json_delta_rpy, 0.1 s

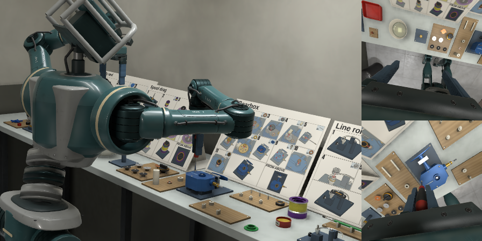R 443 -72 934, 0 0 -100, -35 -94 0, 20. L 330 276 1132, 0 0 -100, 0 -100 0, 110. Base. Camera -811 -1435 1416, 64 74 -20, 76 -64 5

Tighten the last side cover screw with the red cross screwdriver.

{"right": {"position": {"x": -0.4, "y": 0.4, "z": 0.0}, "rotation": {"roll": 0.0, "pitch": 0.2, "yaw": -12.3}, "grip": 0.00}}
